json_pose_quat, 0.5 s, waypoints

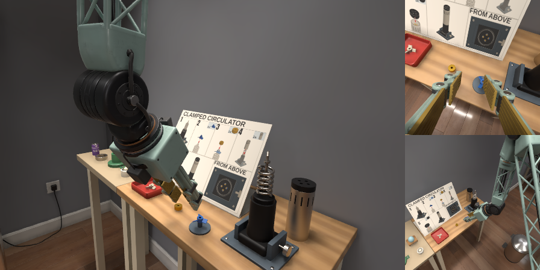R 657 -189 97, 58 17 -79, 26 -97 -2, 55. Camera 308 -610 395, 68 70 -23, 72 -69 3
{"arm": {"position": [0.657, -0.189, 0.097], "rotation": [0.049, -0.939, -0.120, -0.318], "gripper": 0.055}}

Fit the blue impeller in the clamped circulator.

{"arm": {"position": [0.661, -0.226, 0.074], "rotation": [0.047, -0.936, -0.134, -0.322]}}
